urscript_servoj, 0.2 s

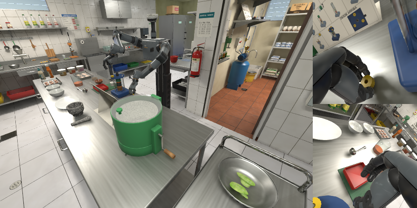R joints 109 44 -104 99 83 -89 131, 622 -103 292, -1 1 -100, 52 -85 -1, 45, tips 17 16 124, 26 77 125, 6 77 124, -13 40 66. L joints 68 51 -108 112 26 -71 128, 524 131 26, 0 0 -100, -91 -42 0, 22, tips 17 -29 123, 25 -68 125, 6 -66 124, -14 -43 57. Torso joints 789. Base. Camera 1234 1224 656, -60 -61 -51, -70 71 -3
servoj([1.8967, 0.7735, -1.8209, 1.7208, 1.4563, -1.5608, 2.2885]) # right
rq_move(137) # right
set_thumb([0.017, 0.016, 0.124]) # right
set_index([0.026, 0.077, 0.125]) # right
set_middle([0.006, 0.077, 0.124]) # right
set_ring([-0.013, 0.040, 0.066]) # right
servoj([1.1940, 0.8919, -1.8898, 1.9463, 0.4477, -1.2448, 2.2267]) # left
rq_move(198) # left
set_thumb([0.017, -0.029, 0.123]) # left
set_index([0.025, -0.068, 0.125]) # left
set_middle([0.006, -0.066, 0.124]) # left
set_ring([-0.014, -0.043, 0.057]) # left
set_torso([0.789])
set_base([0.000, 0.000, 0.0000])

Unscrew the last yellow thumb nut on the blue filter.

servoj([1.8812, 0.5061, -1.7742, 1.3932, 1.5902, -1.6932, 2.3913]) # right
rq_move(136) # right
set_thumb([0.017, 0.015, 0.124]) # right
servoj([1.1823, 0.8747, -1.8956, 1.9210, 0.4392, -1.2362, 2.2323]) # left
rq_move(239) # left
set_thumb([0.018, -0.040, 0.120]) # left
set_index([0.025, -0.062, 0.123]) # left
set_middle([0.006, -0.060, 0.122]) # left
set_ring([-0.013, -0.043, 0.057]) # left
set_base([0.000, 0.000, 0.0002])
